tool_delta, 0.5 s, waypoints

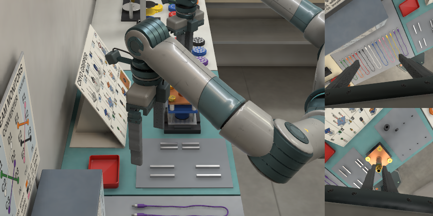R 83 927 1598, 0 100 0, 75 0 66, 22. L -24 767 955, 0 100 0, 34 0 94, 128. Base. Camera 1979, 1 58 82, 100 -1 0

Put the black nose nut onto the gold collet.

R509501466500500492500 L500500500500500500500 B500500500
